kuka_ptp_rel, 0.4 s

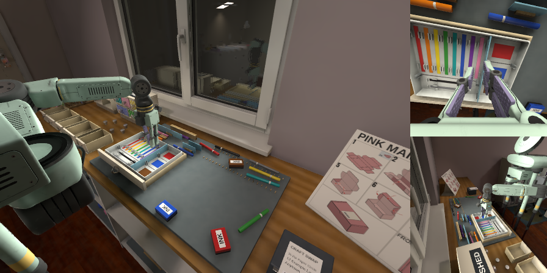R joints -89 106 86 117 74 86 -37, 604 203 106, 1 -1 -100, 15 -99 1, 20. Torso joints 585. Base. Camera 207 -396 563, 67 51 -54, 61 -79 0

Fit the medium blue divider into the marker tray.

PTP_REL {A1 7.59, A2 1.63, A3 3.63, A4 -14.95, A5 -1.34, A6 0.62, A7 -19.20}
